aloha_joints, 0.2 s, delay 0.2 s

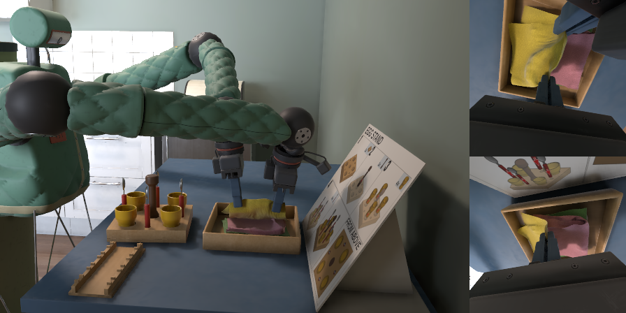R joints 106 42 -111 82 -59 82 25, 877 -261 73, -18 24 -95, 15 -95 -27, 3. L joints 115 -4 -115 79 111 -69 85, 784 -272 79, 15 2 -99, 16 -99 0, 3. Torso joints 461. Base. Camera 994 -1276 419, -21 95 -22, 98 22 2
[2.001, -0.065, -2.010, 1.387, 1.938, -1.209, 1.480, 0.02, 1.857, 0.728, -1.930, 1.426, -1.036, 1.436, 0.433, 0.03, 0.461, 0.000, 0.000, 0.000]

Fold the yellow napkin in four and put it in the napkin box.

[1.979, -0.153, -2.029, 1.283, 1.959, -1.258, 1.462, 0.00, 1.825, 0.767, -1.916, 1.394, -1.001, 1.436, 0.345, 0.04, 0.461, 0.000, 0.000, 0.000]
